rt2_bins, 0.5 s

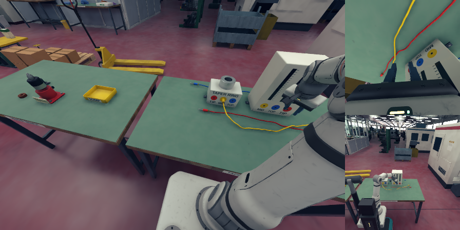R 504 -278 912, 22 -32 -92, 75 66 -5, 32. Base. Camera -1 170 1308, 63 17 -76, 26 -97 0

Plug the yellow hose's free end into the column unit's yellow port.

0 128 40 127 123 118 59 180 128 128 128
